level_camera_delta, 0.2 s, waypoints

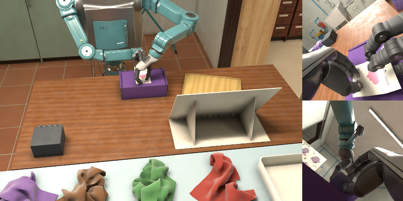R -43 910 1389, 12 26 -96, 3 -97 -25, 30, tips 15 25 124, 21 69 125, 4 69 125. L -41 937 1311, 0 100 0, 85 0 53, 21, tips 16 -28 124, 21 -64 124, 4 -64 124. Base. Camera 1866, 0 63 77, 100 0 0

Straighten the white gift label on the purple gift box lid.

R498500517500501500501t500500500i500501500m500499500 L500515500501499500485t500494499i500502500m500500501 B500501500
